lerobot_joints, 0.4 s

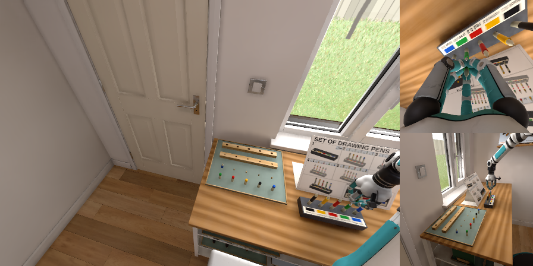R joints 35 35 94 0 50 -44, 528 -331 145, 0 0 -100, 99 15 0, 9, tips 0 -12 146, 11 -3 147, 7 10 147, -7 10 147, -11 -4 147. Torso joints 693. Base. Camera 22 208 845, 70 21 -68, 28 -96 0
{"j1.pos": 35.3, "j2.pos": 35.4, "j3.pos": 94.2, "j4.pos": 0.1, "j5.pos": 50.4, "j6.pos": -44.1, "grip.pos": 5, "thumb_x.pos": 0.0, "thumb_y.pos": -11.9, "thumb_z.pos": 146.3, "index_x.pos": 10.9, "index_y.pos": -3.2, "index_z.pos": 147.4, "middle_x.pos": 7.3, "middle_y.pos": 10.3, "middle_z.pos": 146.6, "ring_x.pos": -7.0, "ring_y.pos": 10.4, "ring_z.pos": 146.7, "little_x.pos": -11.2, "little_y.pos": -3.6, "little_z.pos": 147.2, "t1.pos": 692.7, "forward.pos": 0.0, "left.pos": 0.0, "turn_left.pos": 0.0}

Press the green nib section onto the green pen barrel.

{"j1.pos": 35.4, "j2.pos": 37.4, "j3.pos": 94.6, "j4.pos": 0.1, "j5.pos": 47.9, "j6.pos": -44.1, "grip.pos": 0, "thumb_x.pos": 0.0, "thumb_y.pos": -6.8, "thumb_z.pos": 143.5, "index_x.pos": 1.6, "index_y.pos": 0.4, "index_z.pos": 142.2, "middle_x.pos": 2.1, "middle_y.pos": 3.2, "middle_z.pos": 141.8, "ring_x.pos": -2.0, "ring_y.pos": 3.3, "ring_z.pos": 142.4, "little_x.pos": -2.2, "little_y.pos": -0.5, "little_z.pos": 142.2, "t1.pos": 692.7, "forward.pos": 0.1, "left.pos": 0.0, "turn_left.pos": 0.0}
